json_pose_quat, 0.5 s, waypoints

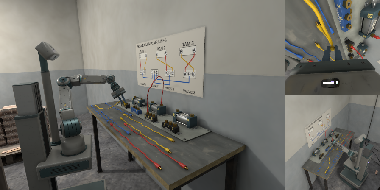R 449 170 118, 38 -37 -85, 90 -6 42, 14. Base. Camera 242 -1088 429, 27 94 -20, 96 -29 -4
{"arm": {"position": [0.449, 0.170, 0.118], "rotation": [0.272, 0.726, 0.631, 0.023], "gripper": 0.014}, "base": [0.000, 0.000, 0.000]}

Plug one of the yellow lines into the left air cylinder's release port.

{"arm": {"position": [0.527, 0.256, 0.136], "rotation": [0.137, 0.832, 0.493, 0.216], "gripper": 0.000}}
